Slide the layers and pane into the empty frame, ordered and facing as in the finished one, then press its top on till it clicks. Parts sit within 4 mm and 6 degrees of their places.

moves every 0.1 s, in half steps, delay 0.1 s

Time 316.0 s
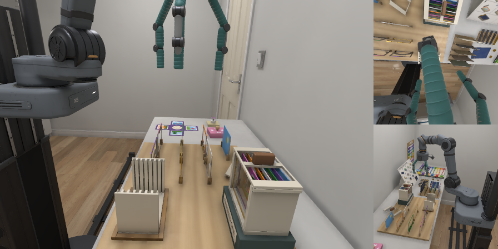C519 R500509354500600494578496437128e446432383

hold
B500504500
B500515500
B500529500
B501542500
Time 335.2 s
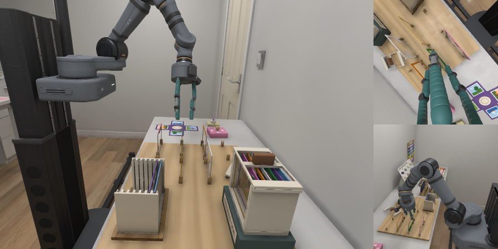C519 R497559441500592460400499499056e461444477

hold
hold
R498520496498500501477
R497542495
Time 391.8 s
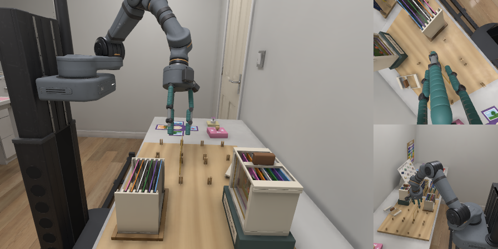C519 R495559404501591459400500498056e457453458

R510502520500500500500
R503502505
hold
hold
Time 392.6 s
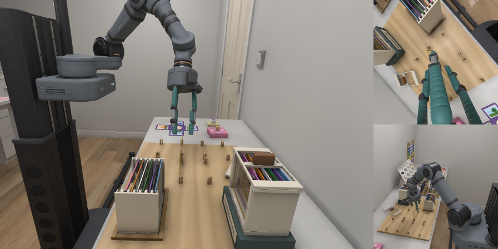C519 R497562408499591459400499500055e460455461

R501550502500502500460
R498536501499500498460
R500518500499500498464
hold
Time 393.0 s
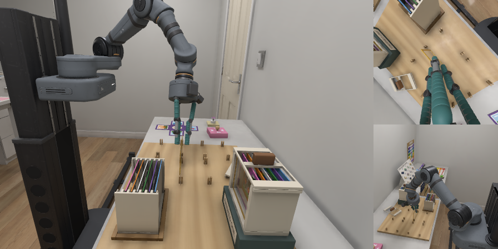C519 R497571408498591459400499502023e463461460

hold
hold
hold
R500492500
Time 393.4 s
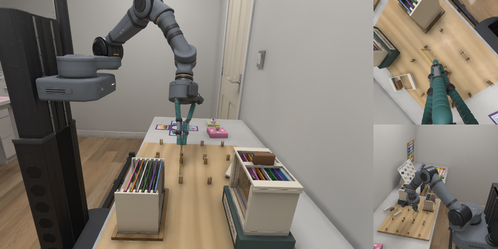C519 R497571408499591459400500502007e463462460

R500484500
R500480500
R498480501
R500480500
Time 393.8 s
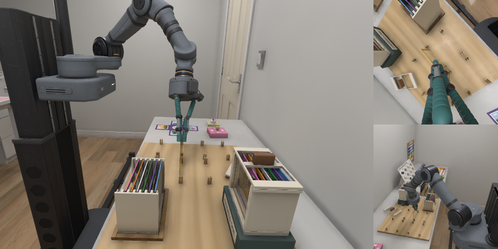C519 R497568408499591459400500502006e462460460

R500480500
R500476500
R500470500
R500468500
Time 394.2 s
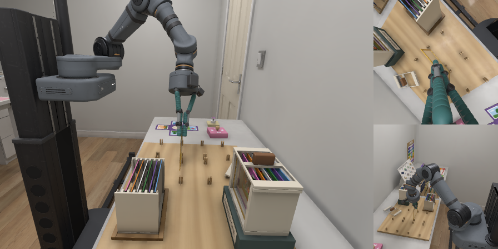C519 R497563408499591459400500502006e461457461

R500470500
R500480500
hold
hold
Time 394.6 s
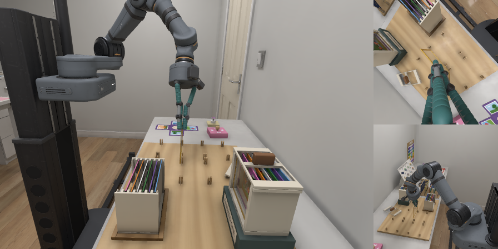C519 R497558408499591459400500502006e459453462

hold
hold
R500478500
R499452498
R496428491
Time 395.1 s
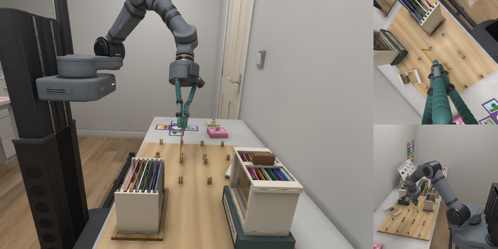C519 R497554408499591459400500502006e459452463

R490416480
R476426456
R462448432
R453474414501498502500
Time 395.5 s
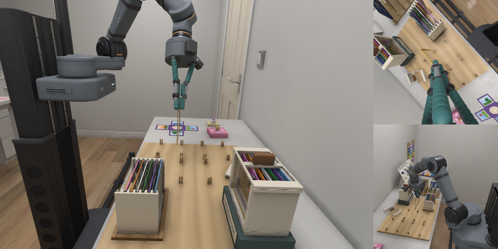C519 R494538401499591459400500502006e453444463

R449494409e484500454
R449502409498498501500e484506454
R449502409497498499500e485508452
R449502409
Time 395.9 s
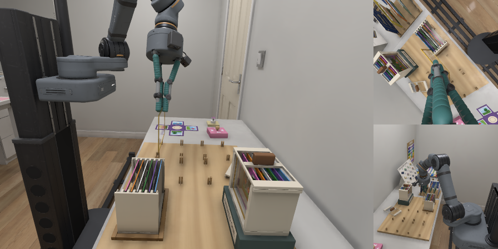C519 R483536382499591459400499500006e449443453

R449504409
R450504413500498500500
R454506420
R467512443498498501500
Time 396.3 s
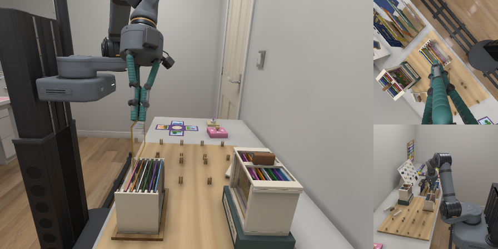C519 R472537362500592460400500499006e447444441

R481518467
R494512487
R499504498
hold
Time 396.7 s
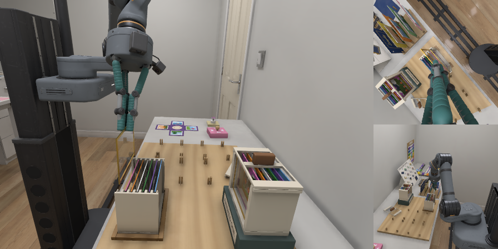C519 R468540355500591459400499498006e446446434

hold
hold
R498508501
R498516501499500498500
R498524501
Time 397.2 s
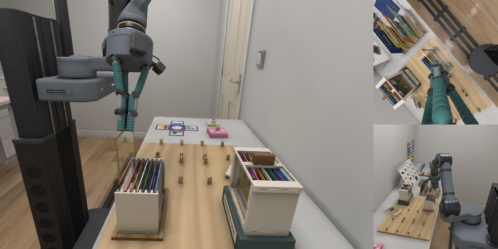C519 R468541356500591459400499499006e446447434

R500532500
R500546500
R500558500
R500568500
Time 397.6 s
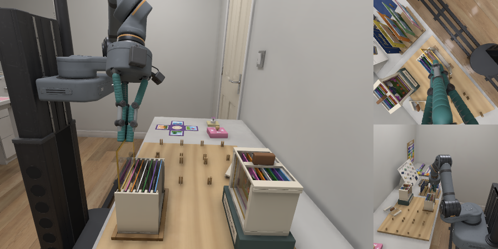C519 R468548356501591459400500499006e447450432

R500570500
R500558500
R501538502500500500510
R501518502
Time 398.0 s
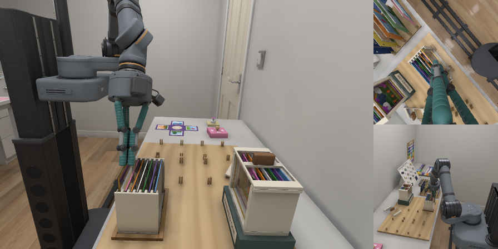C519 R468563356501591459400500499006e448458427

hold
hold
R500498500500500500508
R498496501
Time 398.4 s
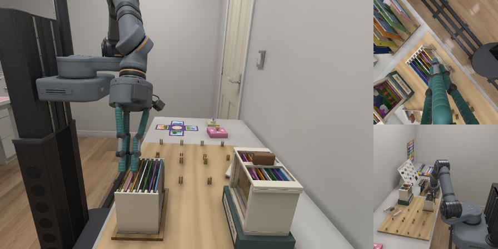C519 R468565356501591459400500499016e449459427

R497494499
R497494499
hold
hold
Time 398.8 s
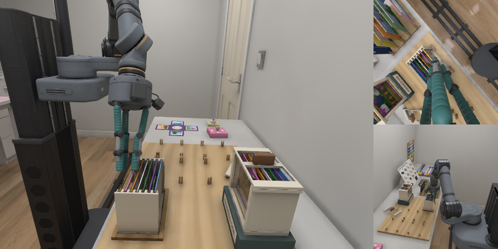C519 R467564356501591459400500499024e448458427

hold
R500478500501490502500
R507456505502480504540
R532456524503470505540
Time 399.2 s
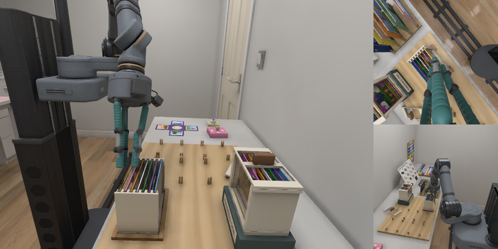C519 R468561356502591459400499493025e448457427

R559468547504462507540
R577484560504458507540
R582498567502458508540
R584504566501458506540
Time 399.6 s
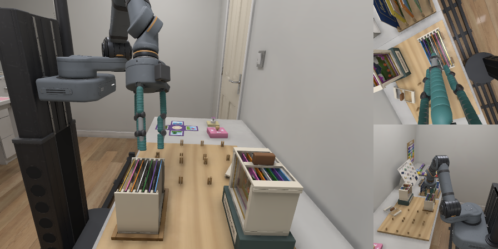C519 R481555366509592462406495465051e450450433

R587506564500458504534e528506531
R589510559500458504500e530510525
R593512557500458504500e535514521
R594516550498458505500e542516513
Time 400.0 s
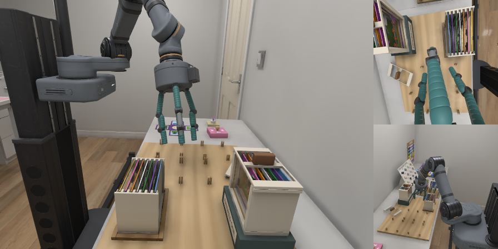C519 R500556380516593466423490437086e457451440

R596520544497458504500e544518507
R598522536496458502500
R600526531495458503500
R601528524494458501500
